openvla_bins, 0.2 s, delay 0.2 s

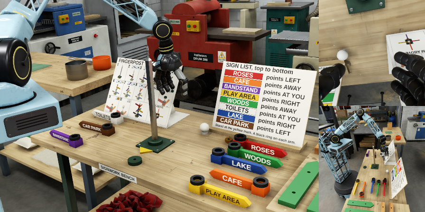R 66 -72 1624, 20 88 43, -63 -22 74, 86, tips 0 -61 176, 30 48 178, 0 48 178, -30 49 178. Base. Camera 711, -7 -93 -36

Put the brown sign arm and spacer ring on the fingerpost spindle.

92 132 139 134 165 136 121 128 126 128 128 127 128 128 127 128 128 128 128 128 128 128
